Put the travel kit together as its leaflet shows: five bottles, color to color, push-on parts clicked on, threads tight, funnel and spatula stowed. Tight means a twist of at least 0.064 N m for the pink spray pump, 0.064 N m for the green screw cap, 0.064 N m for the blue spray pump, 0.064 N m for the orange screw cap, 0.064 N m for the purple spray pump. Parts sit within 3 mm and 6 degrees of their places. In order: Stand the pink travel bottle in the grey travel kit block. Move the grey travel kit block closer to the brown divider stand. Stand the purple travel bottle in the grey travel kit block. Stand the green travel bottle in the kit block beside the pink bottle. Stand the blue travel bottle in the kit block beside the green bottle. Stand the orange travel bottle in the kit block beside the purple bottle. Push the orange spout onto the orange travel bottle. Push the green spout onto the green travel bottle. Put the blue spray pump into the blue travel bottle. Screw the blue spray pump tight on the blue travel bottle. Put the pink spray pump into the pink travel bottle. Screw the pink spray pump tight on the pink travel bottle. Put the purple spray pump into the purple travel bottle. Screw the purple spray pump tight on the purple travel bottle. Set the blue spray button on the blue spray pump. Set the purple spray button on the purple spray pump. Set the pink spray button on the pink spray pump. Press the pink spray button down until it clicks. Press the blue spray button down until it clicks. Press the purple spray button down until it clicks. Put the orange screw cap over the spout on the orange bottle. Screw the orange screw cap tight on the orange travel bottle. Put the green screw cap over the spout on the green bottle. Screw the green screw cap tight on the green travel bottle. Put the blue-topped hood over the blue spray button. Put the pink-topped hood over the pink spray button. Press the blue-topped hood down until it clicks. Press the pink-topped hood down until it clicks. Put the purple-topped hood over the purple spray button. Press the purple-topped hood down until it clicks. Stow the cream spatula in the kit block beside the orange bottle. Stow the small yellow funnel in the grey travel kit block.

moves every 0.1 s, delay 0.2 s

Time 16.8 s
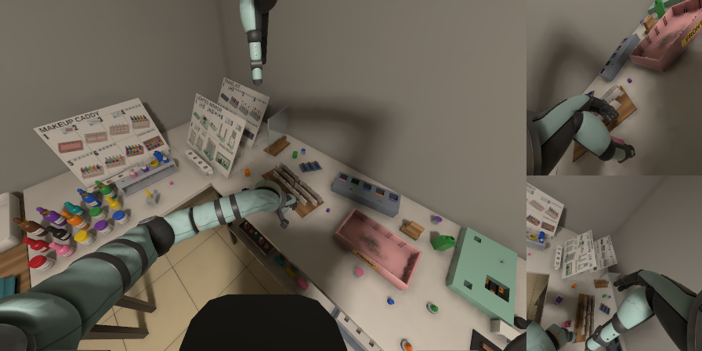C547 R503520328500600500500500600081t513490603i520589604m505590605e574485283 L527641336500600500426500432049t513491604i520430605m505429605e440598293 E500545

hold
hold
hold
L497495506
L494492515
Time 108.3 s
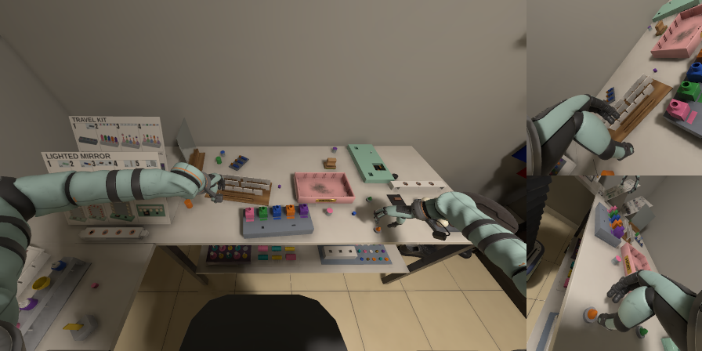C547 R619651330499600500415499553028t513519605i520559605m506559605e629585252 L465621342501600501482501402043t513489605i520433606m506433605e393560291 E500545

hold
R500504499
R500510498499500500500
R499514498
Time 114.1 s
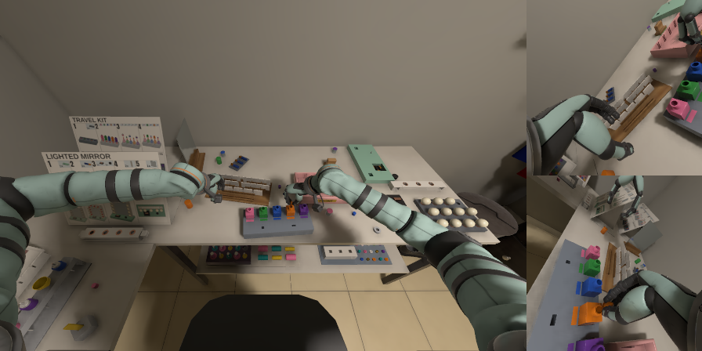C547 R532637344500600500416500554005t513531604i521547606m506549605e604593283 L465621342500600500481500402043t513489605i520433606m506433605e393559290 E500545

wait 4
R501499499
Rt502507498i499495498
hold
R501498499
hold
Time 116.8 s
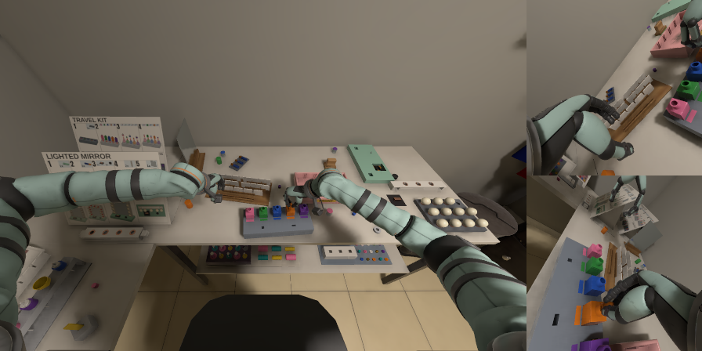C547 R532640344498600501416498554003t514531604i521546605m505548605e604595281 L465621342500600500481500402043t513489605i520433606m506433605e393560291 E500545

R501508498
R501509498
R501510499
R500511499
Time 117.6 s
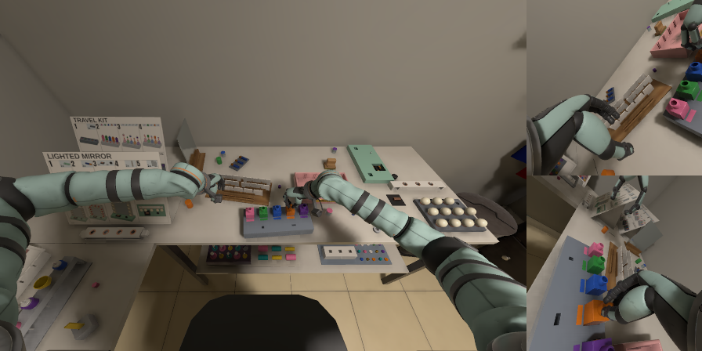C547 R532642345498600502416497554003t513530605i520545605m505547603e604596282 L465621342500600501481501402043t513489605i520433606m506433605e394560292 E500545

hold
R502508499
R502504499
R501501499
R501497499
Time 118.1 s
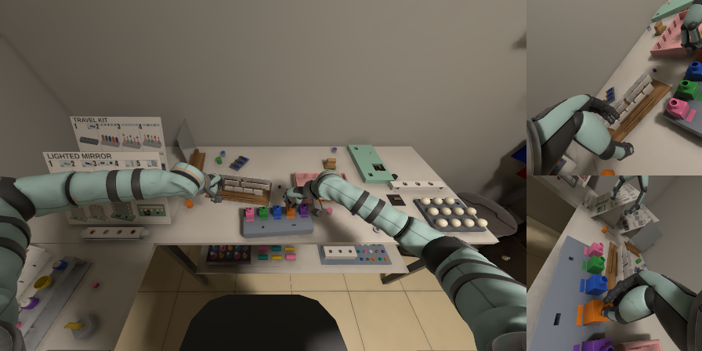C547 R532642345498600501416498554003t513530605i520545605m505547603e604596281 L465621342500600500481501402043t513489605i520433606m506433605e394560292 E500545

R501494498
R501492498t500507497m500498499
R500493498
hold
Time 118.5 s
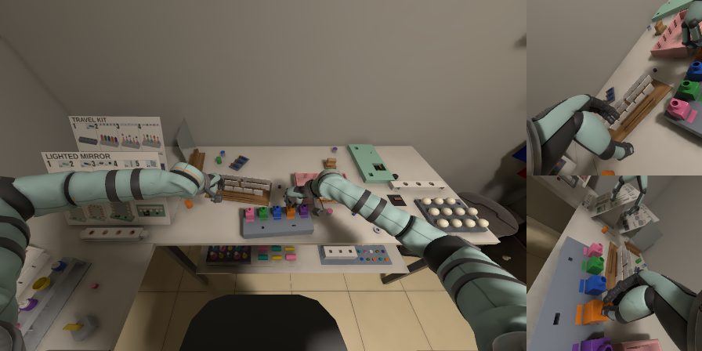C547 R532640344498600501416498554003t513531605i521546605m505548605e605595280 L465621342500600500482500402043t513489605i520433606m506433605e393559290 E500545

hold
hold
hold
hold
hold
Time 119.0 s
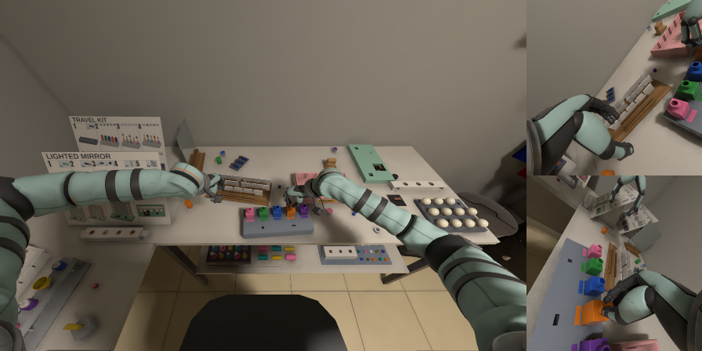C547 R532639344498600501416498554004t513530604i521546605m505548604e605595281 L465621342500600500481500402043t513489605i520433606m506433605e393559290 E500545

R500501499
R500503499
R501503499
R501503499t500505499i499497499
Rt500502500i500499500m500499500
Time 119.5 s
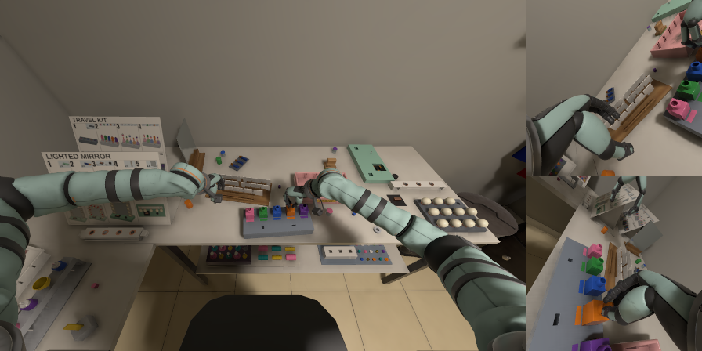C547 R532640344498600501416498554004t513530604i521546605m505548604e604595281 L465621342500600500481500402043t513489605i520433606m506433605e393559290 E500545

R500499499501500500500t500499500i500501500m500501500
R500499499i500502500m500502500
Rt500498500i500502500m500503500
Rt500498500i500503500m500503500
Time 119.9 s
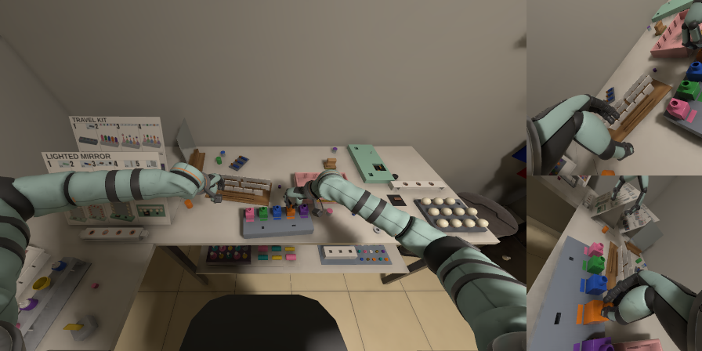C547 R532641344498600501416498554005t513529605i521546605m505548604e604596280 L465621342500600500481500402043t513489605i520433606m506433605e393559290 E500545

Rt500494500i500508500m500507501
Rt500493500i500510500m500510501
Ri499508500m501511501
Rm501509501
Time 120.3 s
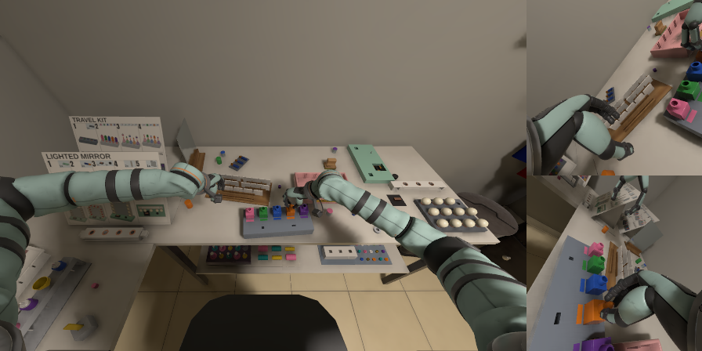C547 R532641344498600502416498554017t513524605i521554605m505554604e604596280 L465621342500600500481500402043t513489605i520433606m506433605e393559290 E500545

Rm501501501
Rm500497500
Rt499500500
hold
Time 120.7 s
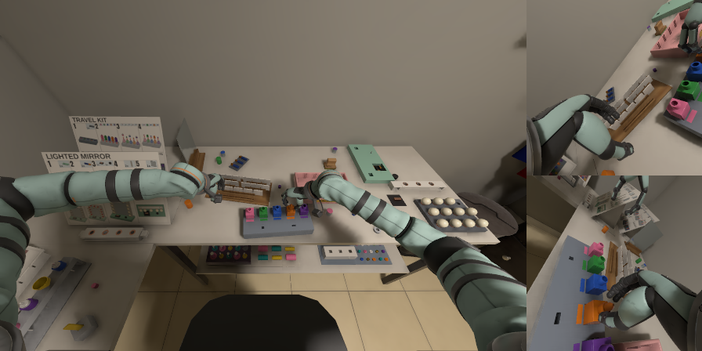C547 R532641344498600502416498554025t513521605i520558605m506561605e604596280 L465621342500600500481500402043t513489605i520433606m506433605e393559290 E500545

Rm500499500
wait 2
R500489499
R502479499t500498500i500502500m500502500
R509475501500503500500
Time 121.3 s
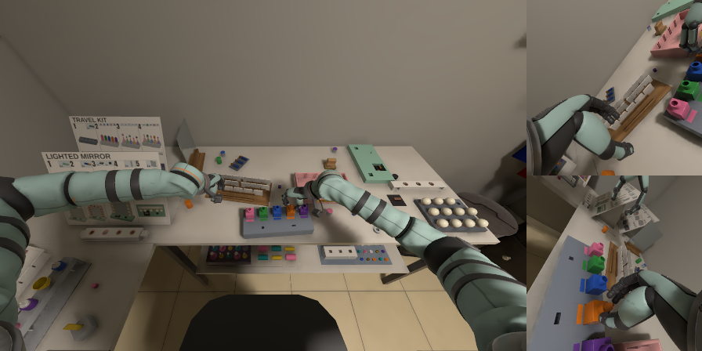C547 R532641344498600501416498554024t512521605i520558605m505558605e604596280 L465621342500600500481500402043t513489605i520433606m506433605e393559290 E500545

R519477504499506500500
R534486508499510500500
R546496510500515500500
R551501511500516500500e518497483
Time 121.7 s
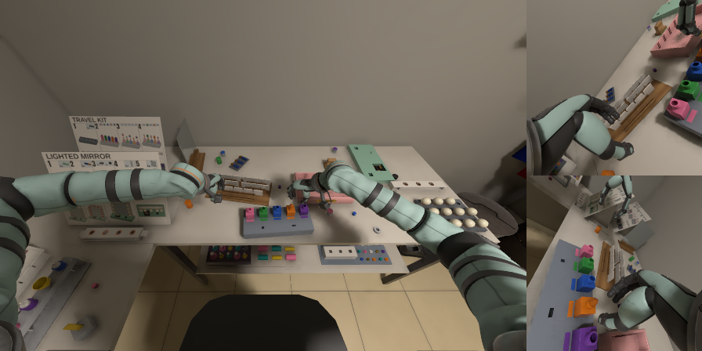C547 R538631345499600501420498560028t512519605i520560605m505560605e609591281 L465621342500600500481500402043t513489605i520433606m506433605e393559290 E500545

R551501512500516500500
R551501512500516499500
R551501512500516499500
R550501511500517499500
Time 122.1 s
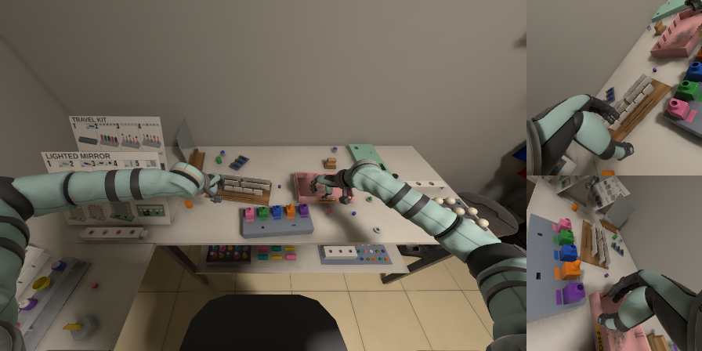C547 R561632351499600501437498577028t512519605i520560605m505560605e617588274 L465621342500600500481500402043t513489605i520433606m506433605e393559290 E500545

R550501511500517499500
R550501512500516500500
R550501512500516500500
R551500512500516499500
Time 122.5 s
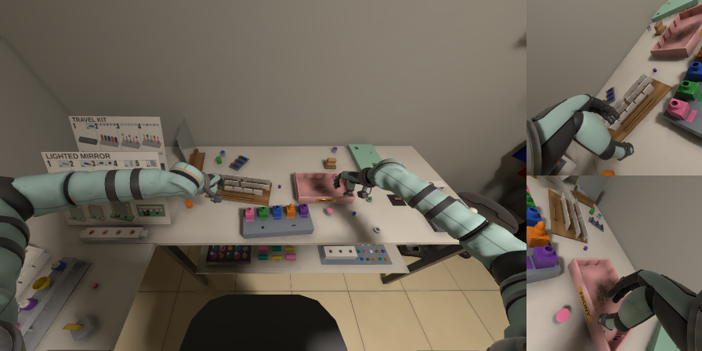C547 R583633357499600501458499591028t512519605i520560605m505560605e623584269 L465621342500600500481500402043t513489605i520433606m506433605e393559290 E500545

R550500511500516499500
R550500512500516499500
R549501512500516499500
R545507510500515499500
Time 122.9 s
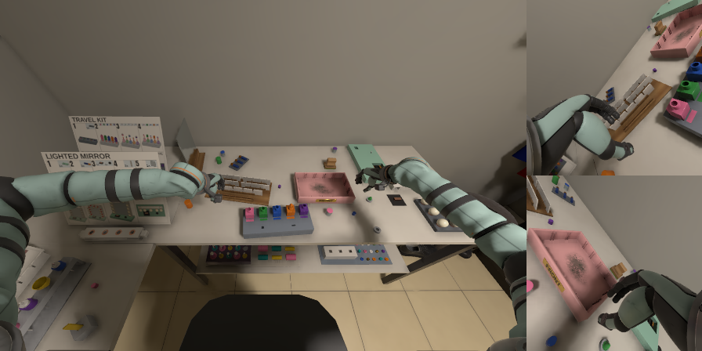C547 R609634363499600500485500599028t512519605i520560605m505560605e625581268 L465621342500600500481500402043t513489605i520433606m506433605e393559290 E500545

R538514509500513499500
R522524505500508499500
R507531501
R500528500
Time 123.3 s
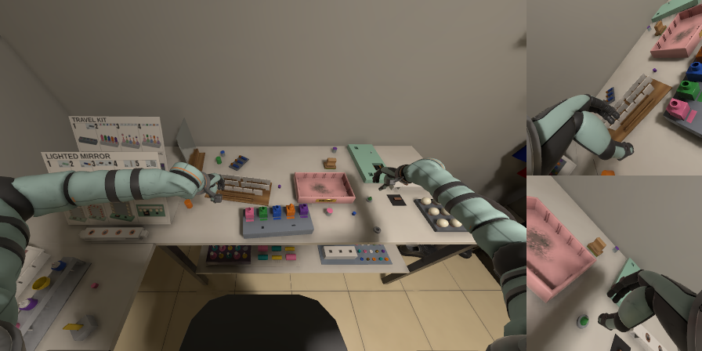C547 R625639367499600500503500600028t512519605i520560605m505560605e623582271 L465621342500600500481500402043t513489605i520433606m506433605e393559290 E500545

R499519499
R498509499
hold
hold
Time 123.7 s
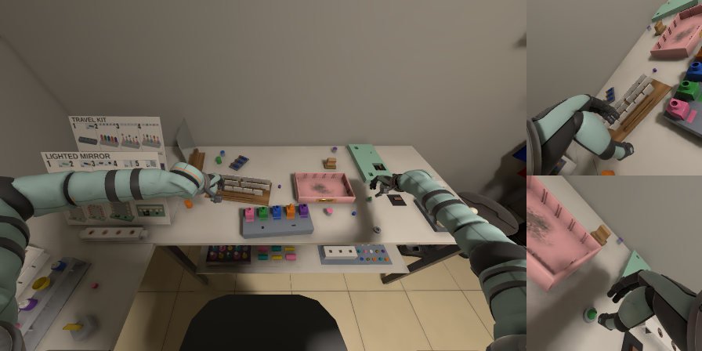C547 R626650367500600500504500600028t512519605i520560605m505560605e618587273 L465621342500600500481500402043t513489605i520433606m506433605e393559290 E500545

hold
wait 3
R498498499
hold
R499498499
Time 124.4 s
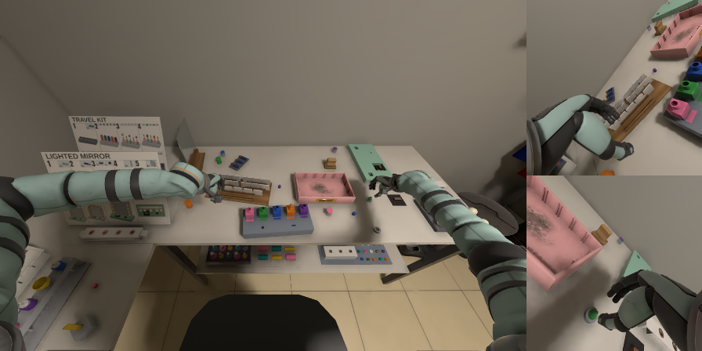C547 R626651367500600500504500600028t512519605i520560605m505560605e617587274 L465621342500600500481500402043t513489605i520433606m506433605e393559290 E500545

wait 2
R500504498
R500510497
R500514497500501500500
R500515497
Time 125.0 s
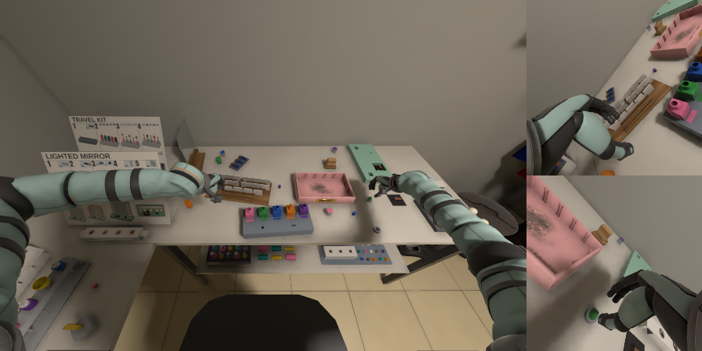C547 R626652367500600500504500600028t512519605i520560605m505560605e617588274 L465621342500600500481500402043t513489605i520433606m506433605e393559290 E500545

R499513498
R500510499
hold
R499499499
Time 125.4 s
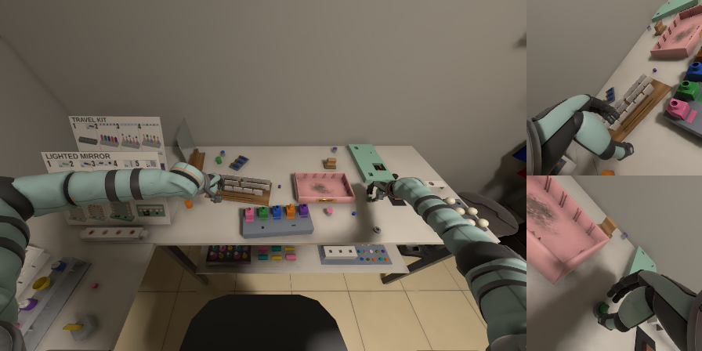C547 R626659366500600500505500600028t512519605i520560605m505560605e614590275 L465621342500600500481500402043t513489605i520433606m506433605e393559290 E500545

hold
hold
Rt500504500i500498500m500497500
Rt500506500i500495500m500495500
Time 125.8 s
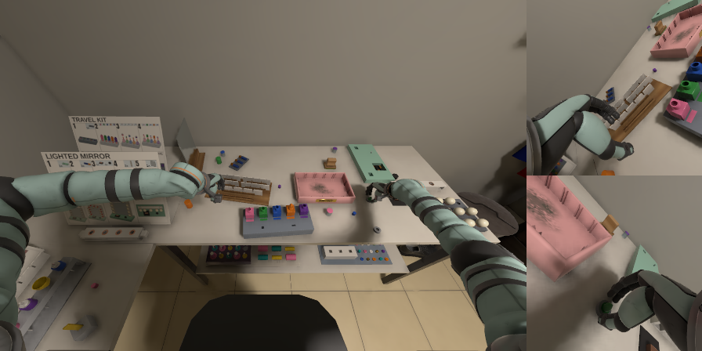C547 R626660366500600500505500600028t512519605i520560605m505560605e613591276 L465621342500600500481500402043t513489605i520433606m506433605e393559290 E500545

hold
Rt500505500i500495500m500495500
Rt500505500i500495500m500495500
Rt500505500i500495500m500495500
Rt500505500i500495500m500495500
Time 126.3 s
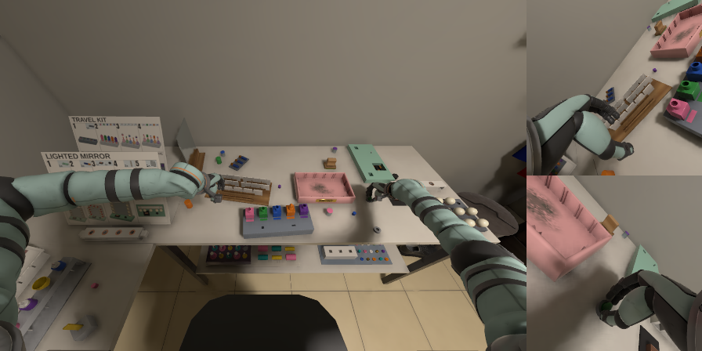C547 R626660366500600500505500600017t512525605i520555605m505555605e613591276 L465621342500600500481500402043t513489605i520433606m506433605e393559290 E500545

Rt500505500i500495500m500495500
Rt500505500i500495500m500495500
Rt500500499i500494500m500500499
Rt501506498i499499499m500498499
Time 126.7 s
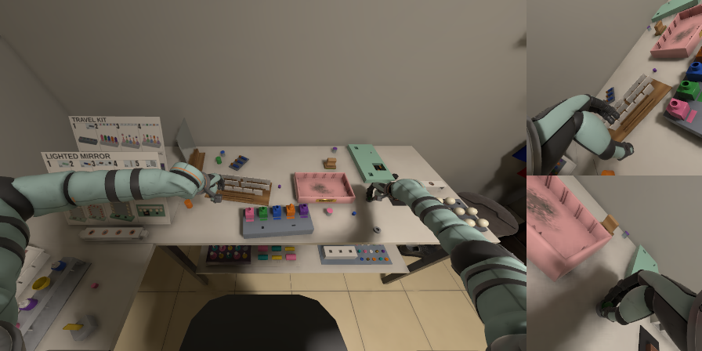C547 R626660366500600500505500600007t513529605i520549605m506549606e613591276 L465621342500600500481500402043t513489605i520433606m506433605e393559290 E500545

Rt501510497i499498499m500497498
Rt501509498i499500499
Rt500506498
Ri500498499
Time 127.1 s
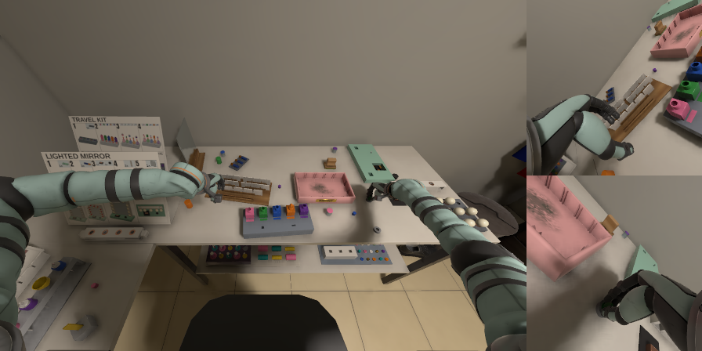C547 R626660366500600500505500600005t513530605i520548606m506549605e613591276 L465621342500600500481500402043t513489605i520433606m506433605e393559290 E500545

hold
hold
R499489499
R500477499
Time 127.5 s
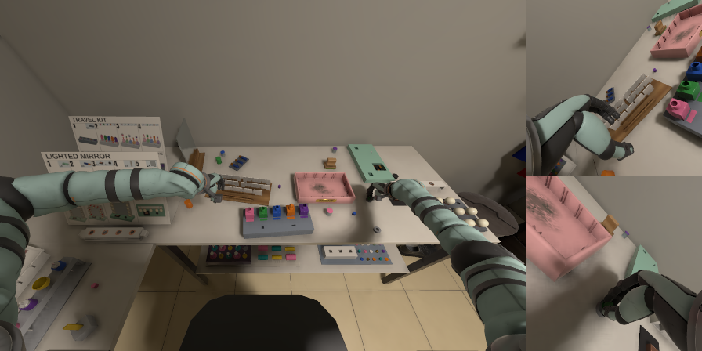C547 R626660366500600500505500600005t513531605i520548605m506549605e613591276 L465621342500600500481500402043t513489605i520433606m506433605e393559290 E500545

R500465498i499497499
R499455498t500506498
R499449498t500507498
R498447499
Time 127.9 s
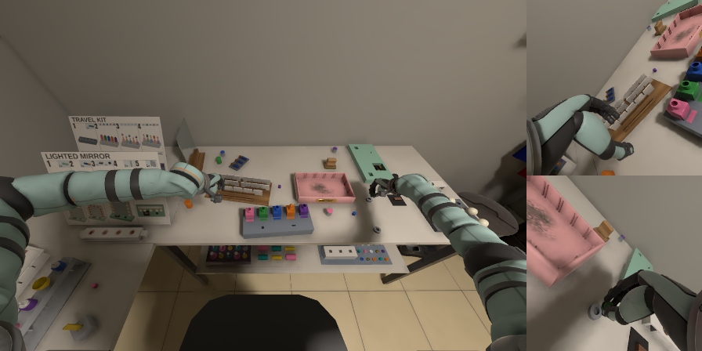C547 R626652366500600500505500600005t513531604i520548605m506549605e618588273 L465621342500600500481500402043t513489605i520433606m506433605e393559290 E500545

R490451497500499500500m499496498
R479458495500498500500
R465472492500498501500
R454487489500497501500
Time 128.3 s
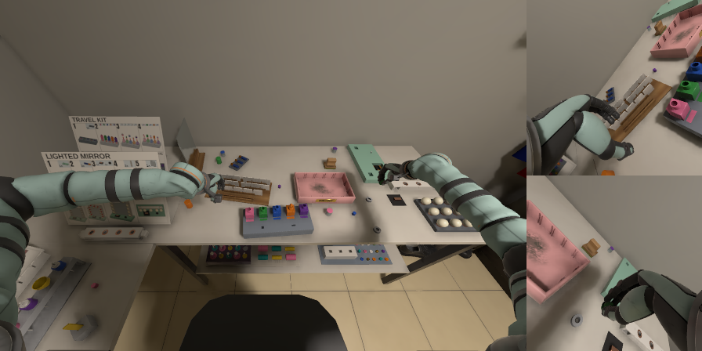C547 R623628366501600500504500600005t513531604i520548605m505549605e626577269 L465621342500600500481500402043t513489605i520433606m506433605e393559290 E500545

R449495489500496500500
R447498489500497500500
R447499489500497500500
R447499488500496501500
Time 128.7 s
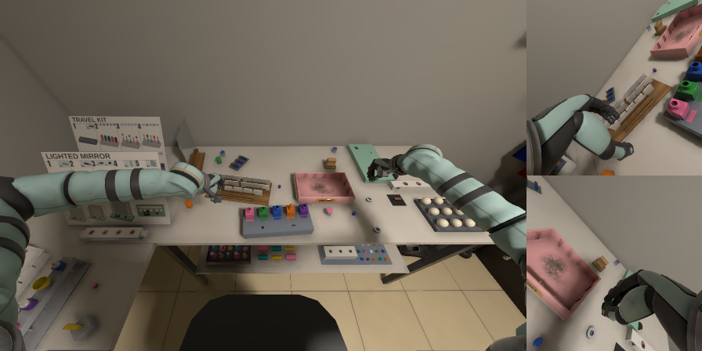C547 R606623362500600500500500600005t513531604i520548605m505549605e627577268 L465621342500600500481500402043t513489605i520433606m506433605e393559291 E500545

R447499488500496501500
R448499488499497501500
R448498489499497500500
R448498489500496500500
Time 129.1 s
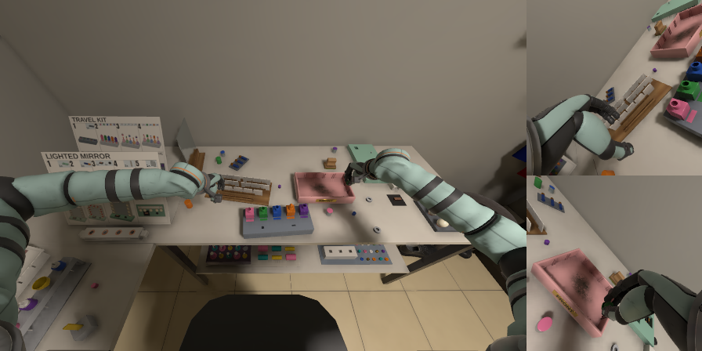C547 R583623357500600501495499600005t513531604i520548605m505549605e623581271 L465621342500600500481500402043t513489605i520433606m506433605e393559290 E500545

R448499488500496501500
R448499488500497501500
R448499489500497500500
R448498489500496500500
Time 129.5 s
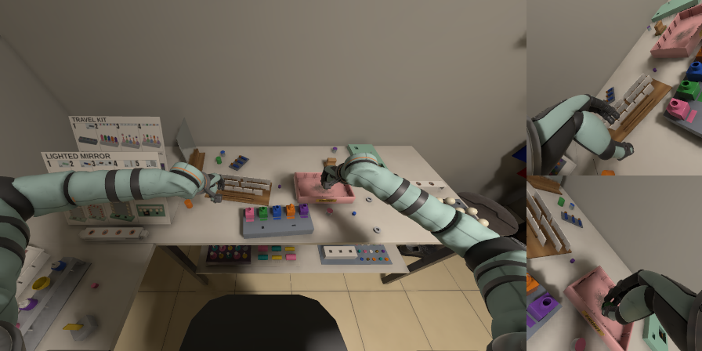C547 R559623353500600500490500600005t513531604i520548605m505549605e615587277 L465621342500600500481500402043t513489605i520433606m506433605e393559290 E500545

R448498488500496500500
R448499488500497500500
R448499488500497500500
R449499489500496501500
